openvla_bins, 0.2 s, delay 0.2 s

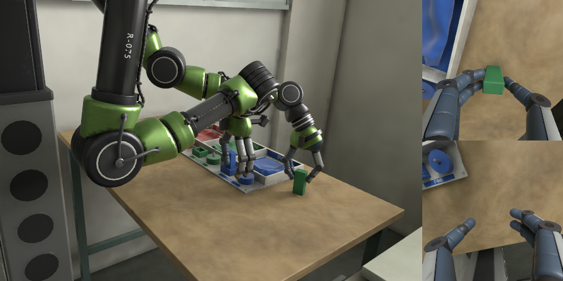R 58 64 899, -4 93 35, 45 33 -83, 60, tips 0 -39 145, 12 38 147, -12 38 146. L 262 102 1041, -4 93 35, 82 23 -52, 28, tips 0 24 146, 12 -21 147, -12 -21 147. Base. Camera 513, 4 -93 -35

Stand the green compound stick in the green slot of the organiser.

128 128 128 128 128 128 122 128 128 128 128 128 128 128 128 128 127 108 124 128 129 129 23 128 128 128 128 128 128 128 128 128 128 128 128
